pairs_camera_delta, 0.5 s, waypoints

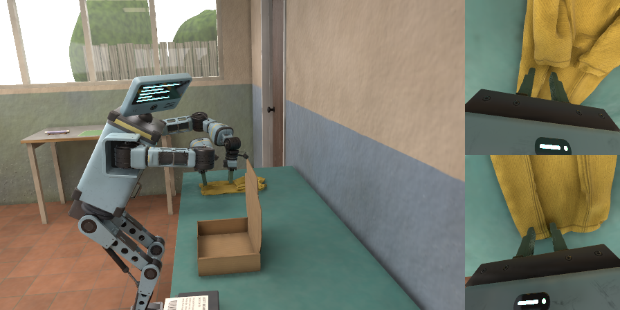R -152 149 1936, 15 95 28, 14 26 -95, 30. L -12 139 1956, -6 96 26, 14 27 -95, 30. Base. Camera 693, -3 -96 -27

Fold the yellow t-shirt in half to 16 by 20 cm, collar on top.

R: position x=+0 y=+13 z=+4 | L: position x=+0 y=+13 z=+3 | base forward=+0 left=+0 turn_left=+0.0
